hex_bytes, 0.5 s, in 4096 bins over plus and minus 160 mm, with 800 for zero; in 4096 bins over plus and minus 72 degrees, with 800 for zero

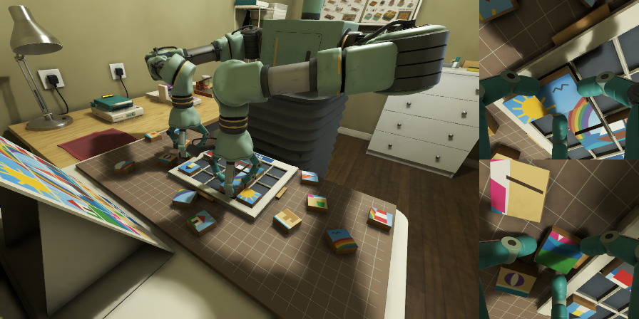R -152 345 614, 2 100 0, 87 -2 -49, 50, tips 0 -34 135, 28 17 134, -28 16 134. L -3 331 425, 2 100 -1, -81 2 59, 45, tips 0 29 135, 28 -14 133, -28 -15 134. Base. Camera 377, 2 52 86, 100 -4 0

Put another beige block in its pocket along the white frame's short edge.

8017F980D8007F77FEAD680081C80C7D17D97DF82C7E37EA8047FC82F7FB7FE7FDC97800800800800800800800800800800800800
